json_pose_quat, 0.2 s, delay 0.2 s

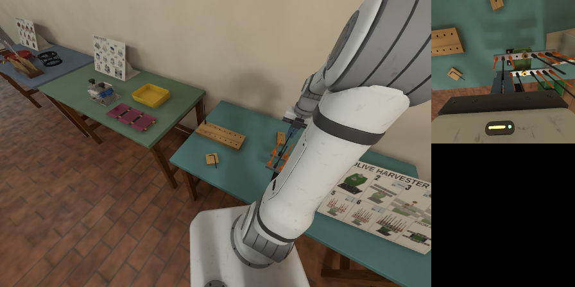R 404 -232 303, 0 -1 -100, -60 -80 1, 3. Base. Camera -2 141 808, 61 -7 -79, -12 -99 0
{"arm": {"position": [0.404, -0.232, 0.303], "rotation": [0.005, 0.949, -0.314, 0.002], "gripper": 0.003}, "base": [0.000, 0.000, 0.000]}

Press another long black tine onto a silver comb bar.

{"arm": {"position": [0.403, -0.232, 0.293], "rotation": [0.003, 0.949, -0.314, 0.002], "gripper": 0.000}}
